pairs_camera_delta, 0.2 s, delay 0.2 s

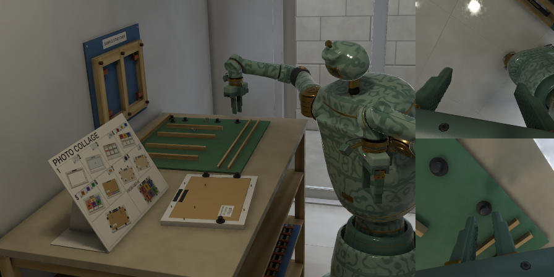R 132 -127 2416, 6 93 35, 74 -28 61, 21. L 442 142 1450, 5 94 34, -4 -34 94, 86. Base. Camera 791, -6 -94 -35

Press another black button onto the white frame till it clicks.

R: position x=+3 y=+35 z=+10 rotation rx=+0.0 ry=+0.0 rz=+0.0 | L: position x=+0 y=+0 z=+0 | base forward=+0 left=+0 turn_left=+0.0
